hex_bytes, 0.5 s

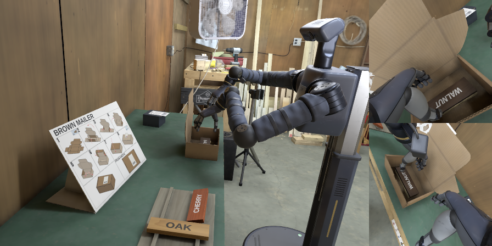R 225 406 1507, 9 99 4, -91 10 -40, 96, tips 15 -12 123, 21 106 124, 4 106 125, -13 107 121, -28 104 102. L 138 461 1321, -1 100 0, 99 1 -13, 68, tips 15 -5 124, 21 -88 126, 4 -88 126, -13 -88 122, -27 -89 109. Base. Camera 579, 2 31 95, 100 -6 0

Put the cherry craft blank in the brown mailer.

80080080080080080000080080080080080080080080080080080080080080080032C81F70A7A880A8004AD800800800800800800800800800800800800800800800800800800
